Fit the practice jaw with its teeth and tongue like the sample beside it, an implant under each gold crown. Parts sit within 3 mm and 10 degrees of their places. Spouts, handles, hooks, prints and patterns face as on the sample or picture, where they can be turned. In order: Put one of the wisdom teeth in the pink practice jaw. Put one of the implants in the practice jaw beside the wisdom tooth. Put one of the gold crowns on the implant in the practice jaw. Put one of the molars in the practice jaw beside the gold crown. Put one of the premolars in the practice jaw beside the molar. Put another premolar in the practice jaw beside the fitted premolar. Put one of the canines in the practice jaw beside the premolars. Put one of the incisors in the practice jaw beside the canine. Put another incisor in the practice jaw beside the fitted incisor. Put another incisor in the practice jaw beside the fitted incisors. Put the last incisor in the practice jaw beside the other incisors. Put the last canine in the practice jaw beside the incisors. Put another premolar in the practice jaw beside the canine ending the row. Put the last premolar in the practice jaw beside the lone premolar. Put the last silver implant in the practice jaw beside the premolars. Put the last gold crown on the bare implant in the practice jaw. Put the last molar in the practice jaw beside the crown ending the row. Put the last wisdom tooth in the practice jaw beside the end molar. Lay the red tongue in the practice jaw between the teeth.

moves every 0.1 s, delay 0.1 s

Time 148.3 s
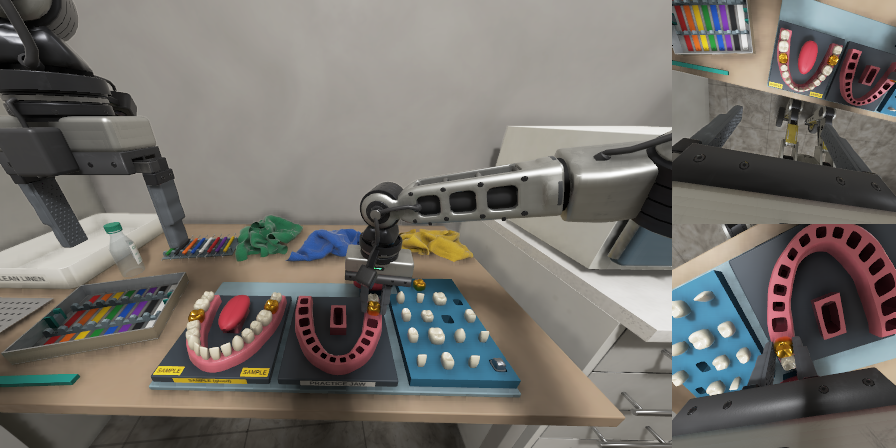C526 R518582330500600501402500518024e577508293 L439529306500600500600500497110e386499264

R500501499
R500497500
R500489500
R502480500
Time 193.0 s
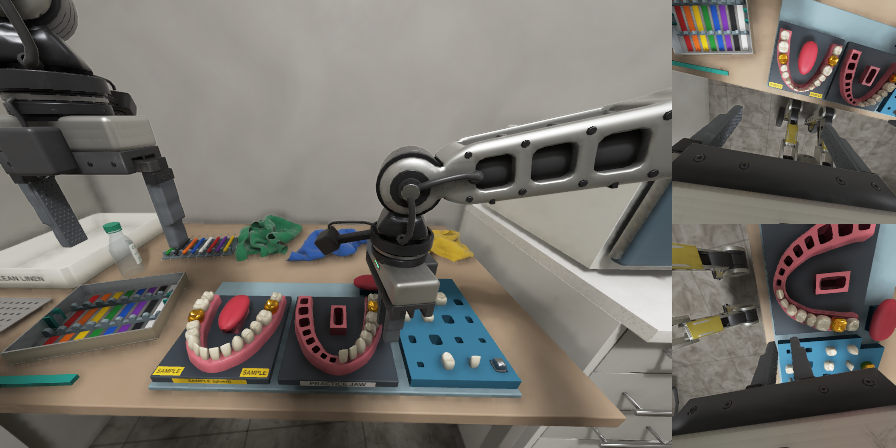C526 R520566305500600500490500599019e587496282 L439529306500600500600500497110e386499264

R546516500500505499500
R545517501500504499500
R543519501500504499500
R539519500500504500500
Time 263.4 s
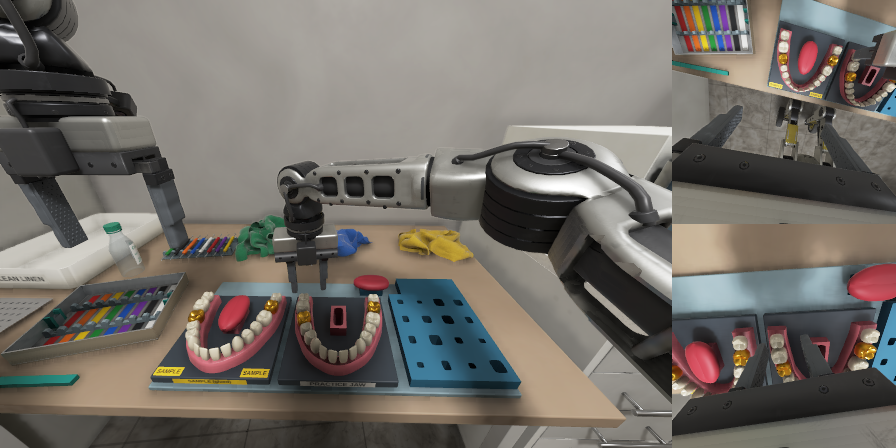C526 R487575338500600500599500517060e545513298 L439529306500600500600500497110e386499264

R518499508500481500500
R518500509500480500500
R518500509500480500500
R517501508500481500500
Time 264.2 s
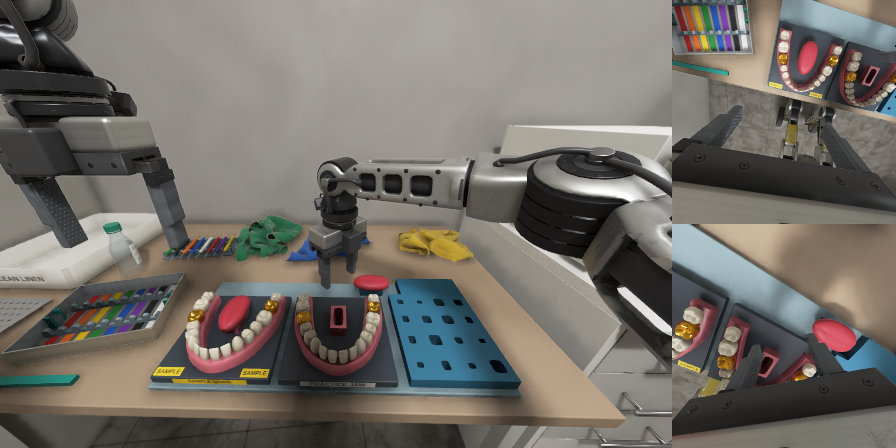C526 R502575345500600500573500569062e557515299 L439529306500600500600500497110e386499264

R517502509500481500500
R518503508500481500500
R518504508500480500500e510501499
R517504508500480500500
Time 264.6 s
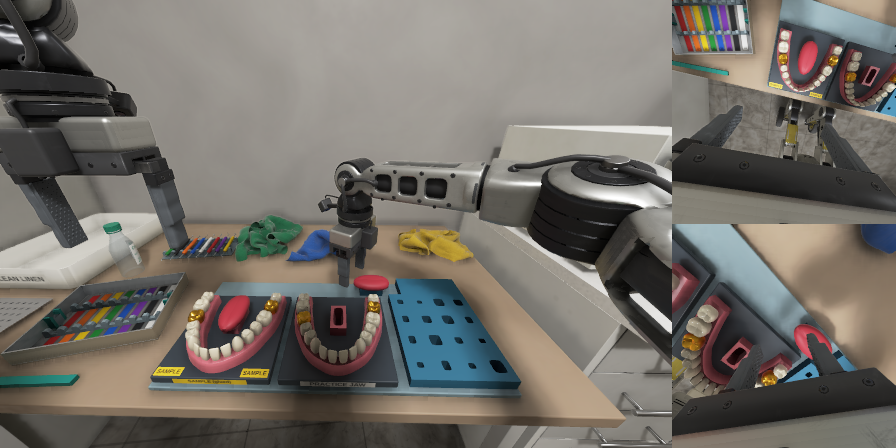C526 R510576349500600500551500586062e561517299 L439529306500600500600500497110e386499264

R517504508500481500500
R517505508500481500500
R517506508500481500500
R514508507500480500500
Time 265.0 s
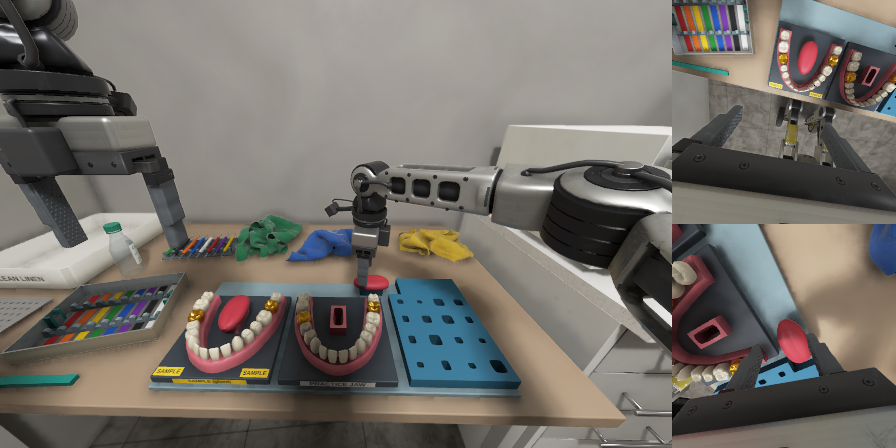C526 R517578352500600500524500597062e565518299 L439529306500600500600500497110e386499264

R511509506500482500500
R505506503500488500500
hold
R500500500
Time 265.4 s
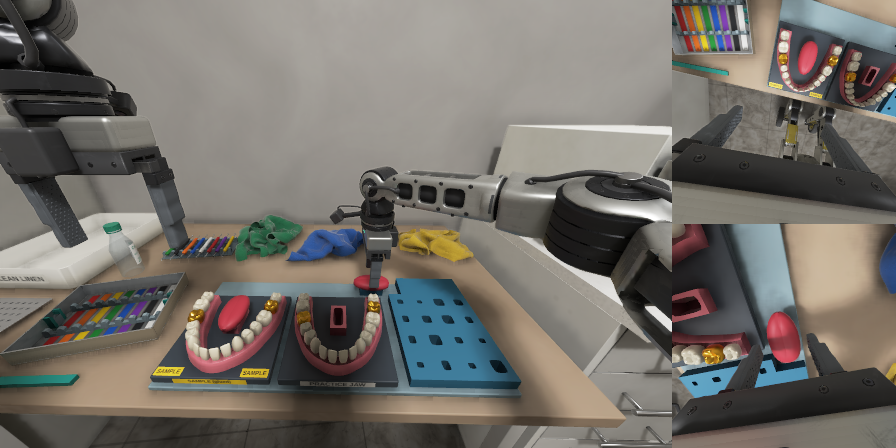C526 R521581354500600500503500600062e567520299 L439529306500600500600500497110e386499264

hold
R500501500
R500506500
R500511500500501500500
R500514500
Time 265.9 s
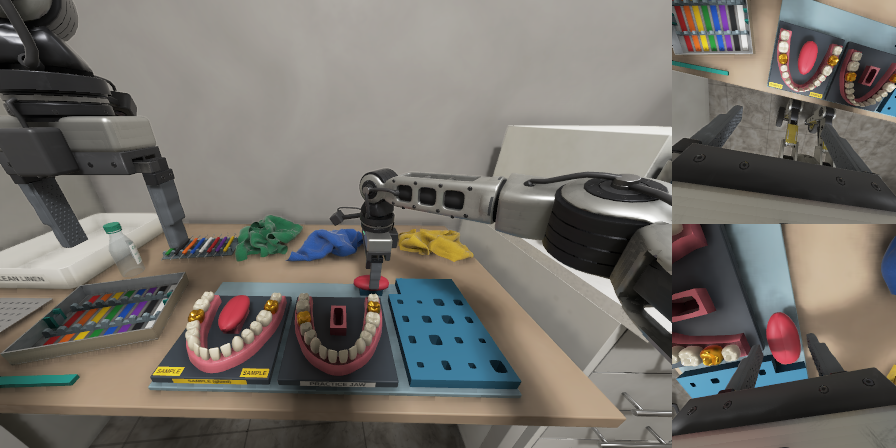C526 R521582354500600500503500600062e567521299 L439529306500600500600500497110e386499264

R500513500
R500509500
R500505500
hold
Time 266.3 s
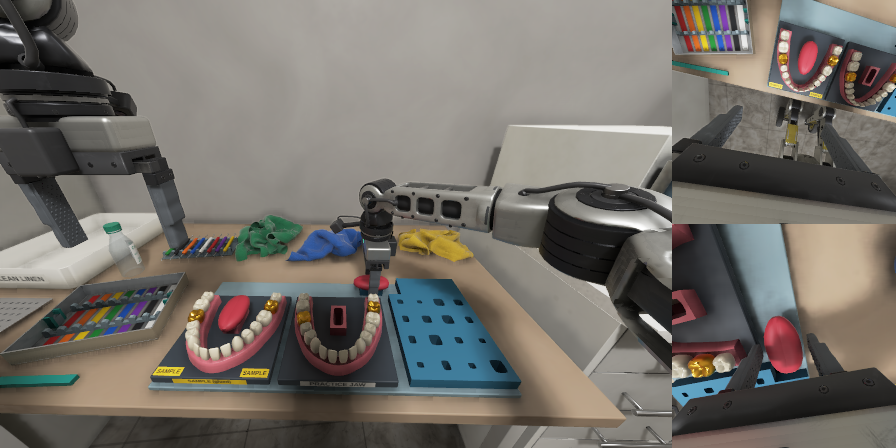C526 R521587354500600500504500600062e567523300 L439529306500600500600500497110e386499264

hold
R500500500500500500460
R500500500500500500460
R500500500500500500460
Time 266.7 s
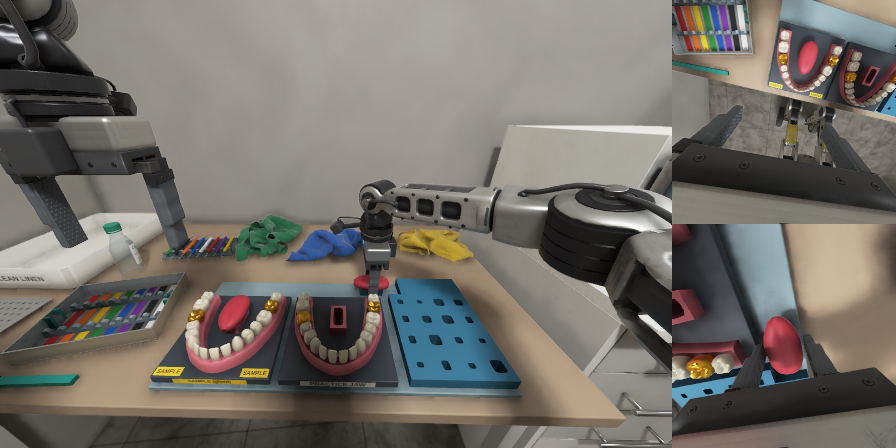C526 R521587354500600500504500600045e567524300 L439529306500600500600500497110e386499264

R500500500500500500490
R500499500500500500490
R500494500500500500490
R500488500
R500484500
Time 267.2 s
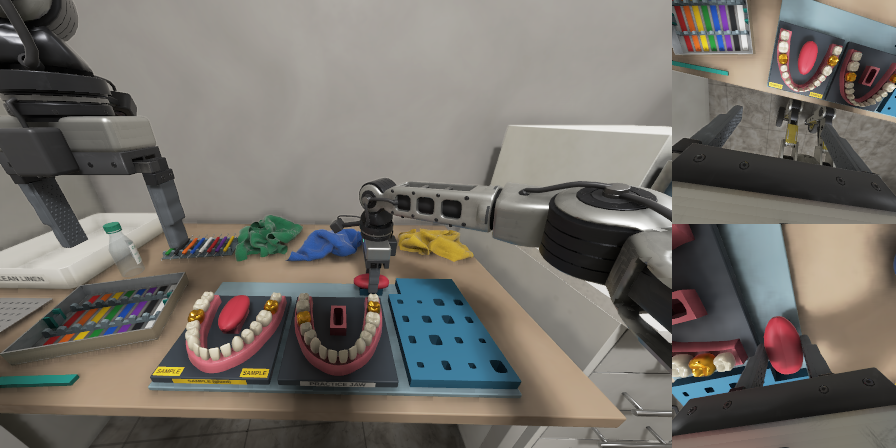C526 R521586354500600500504500600045e567523300 L439529306500600500600500497110e386499264

R500483500500499500500
R499484498500493500500
R497485496500486500500
R495487493500482500500
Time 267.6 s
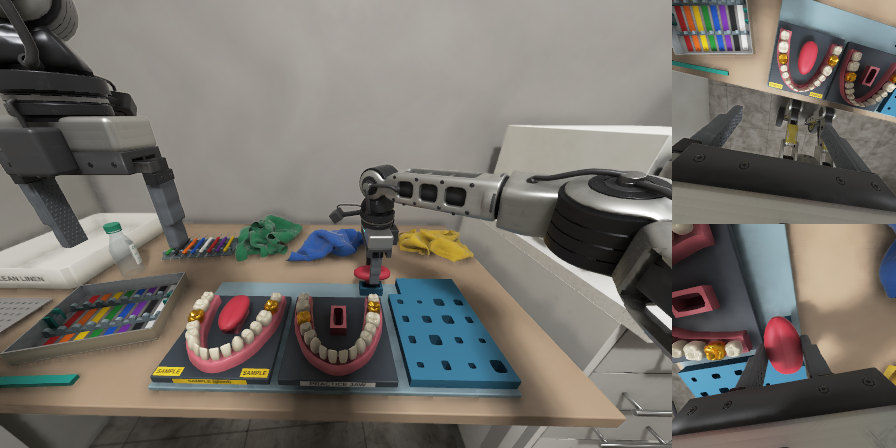C526 R520579353500600500497500600045e568520299 L439529306500600500600500497110e386499264

R493489490500481500500
R492492489500481500500
R491494488500481500500
R491495487500481500500
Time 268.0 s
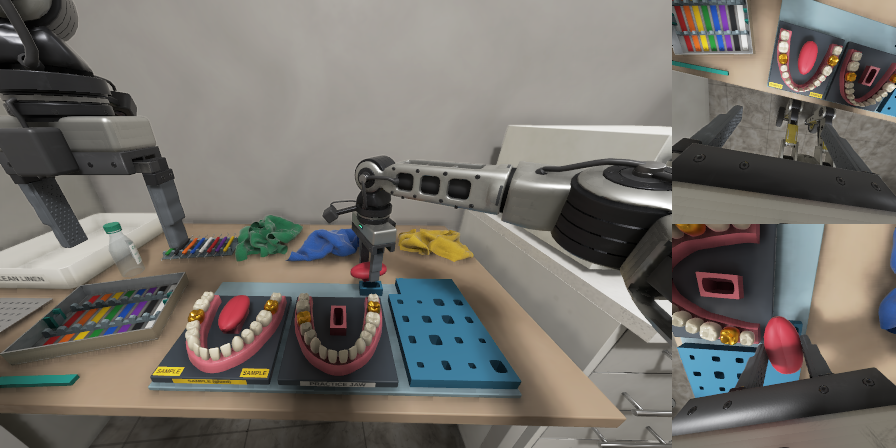C526 R517575349500600500469500595045e568518298 L439529306500600500600500497110e386499264

R491496487500480500500
R490497487500480500500
R490498487500481500500
R490499487500481500500e499496499
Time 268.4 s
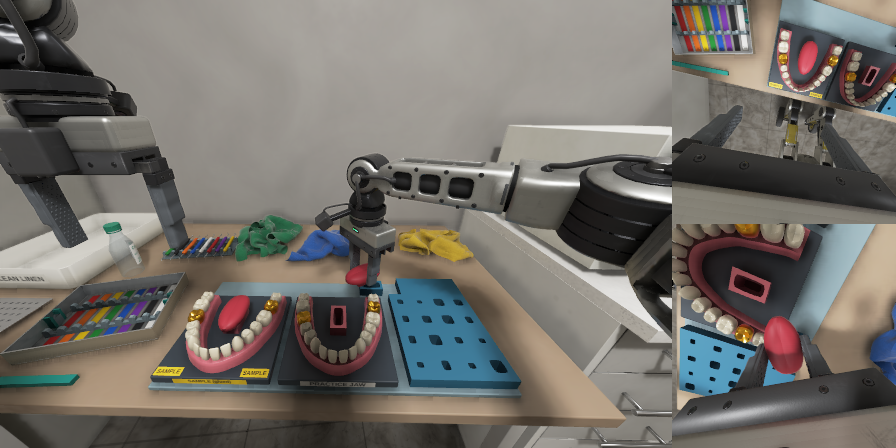C526 R513573344500600500443500582045e569517298 L439529306500600500600500497110e386499264

R491499487499481500500
R490500486499480500500
R490500486500480500500
R490501487500481500500
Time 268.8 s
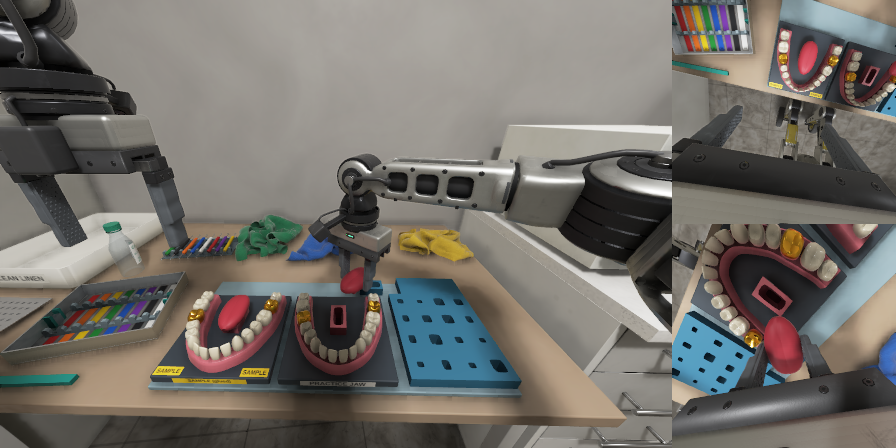C526 R509573338500600500422500562045e569516298 L439529306500600500600500497110e386499264

R490501487500481500500
R491502487500481500500
R491503487500481500500
R491504487500481500500
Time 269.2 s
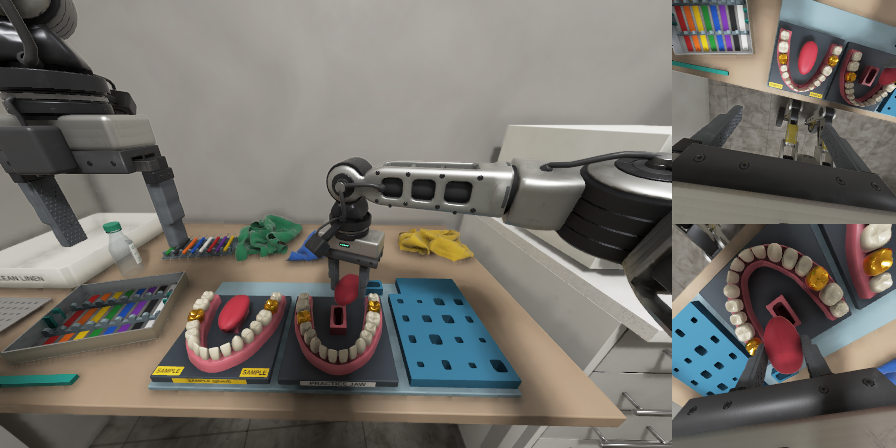C526 R505573333500600500408500538045e568516298 L439529306500600500600500497110e386499264

R491505487500480500500
R492506489499480500500
R494507492499482500500
R496505496500489500500
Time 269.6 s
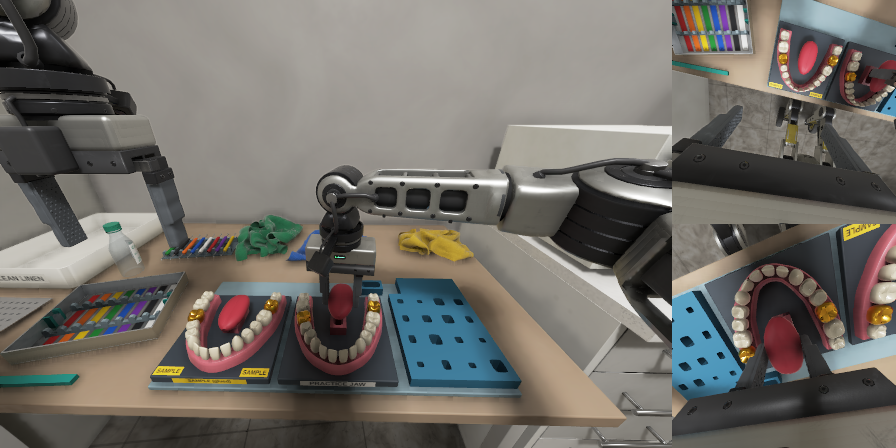C526 R501576328500600500400501510045e567518299 L439529306500600500600500497110e386499264

hold
hold
hold
R501504500
R501508499
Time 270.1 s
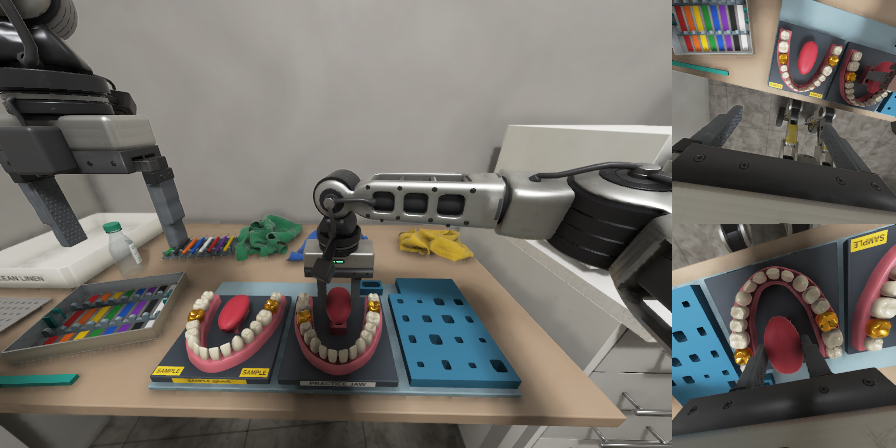C526 R501577327500600500400500503045e567518299 L439529306500600500600500497110e386499264

R501512499
R500512500
R500512500
R500512500
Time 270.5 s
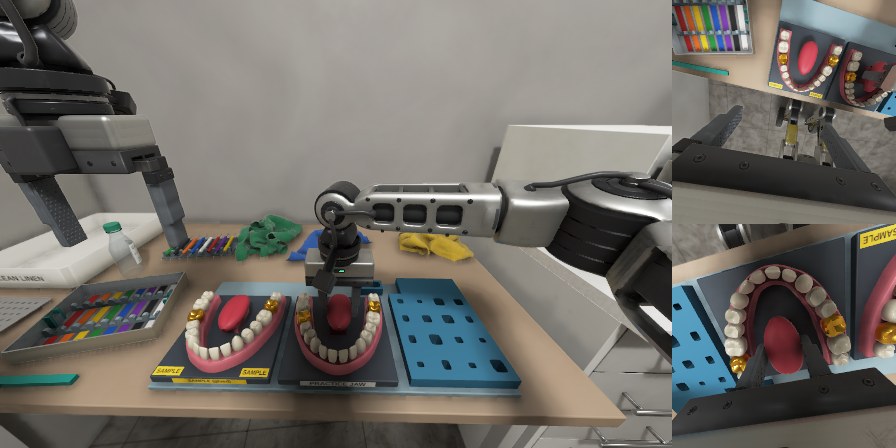C526 R501581327500600500400500504045e567521299 L439529306500600500600500497110e386499264

R501514500
R501514500
R501514499
hold
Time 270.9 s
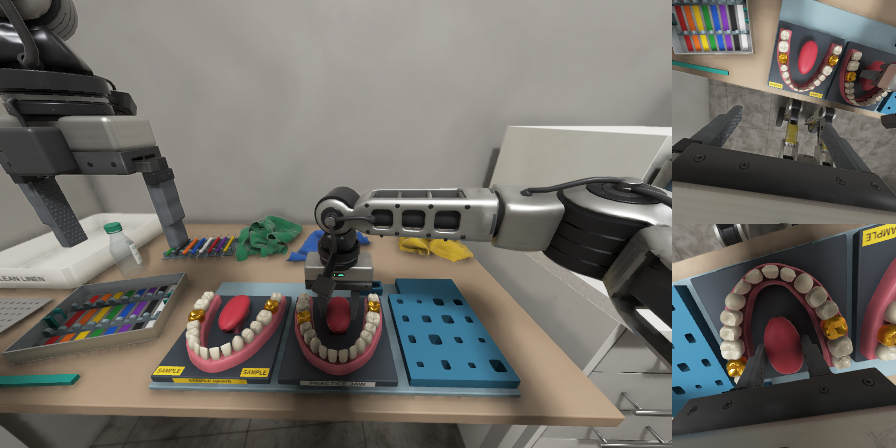C526 R501583327500600501400500504045e567522300 L439529306500600500600500497110e386499264

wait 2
R501508500e500500500
R501503500499500500510
R501501499
hold
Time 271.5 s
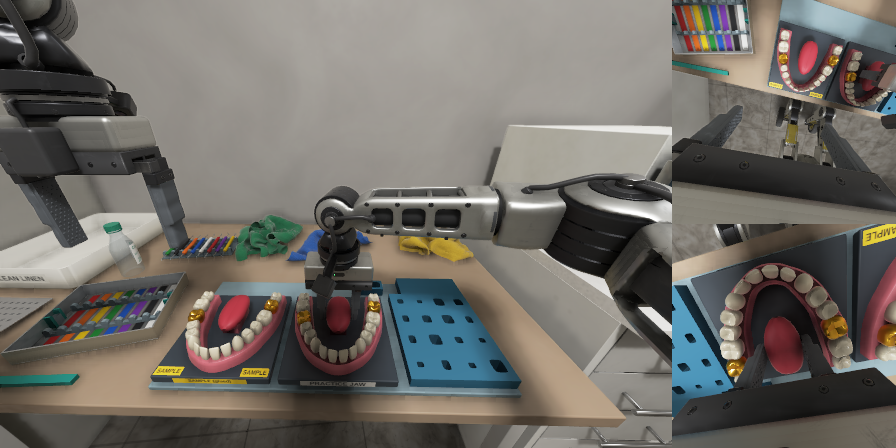C526 R501583327500600500400500504055e567521299 L439529306500600500600500497110e386499264

hold
R500499500
R500493501
R500485501
